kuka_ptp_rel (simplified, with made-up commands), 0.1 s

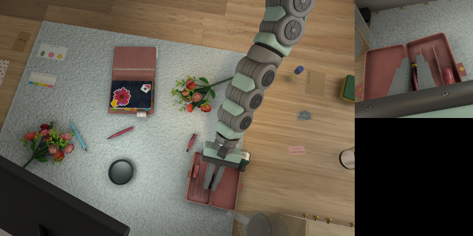R joints 36 -5 -26 18 -21 -6 128, 651 67 41, 77 -8 -63, -2 -99 10, 12. Torso joints 499. Base. Camera 684 -30 891, -26 -6 -96, -19 98 -1

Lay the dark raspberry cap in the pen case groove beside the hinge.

GRIP(27.5)
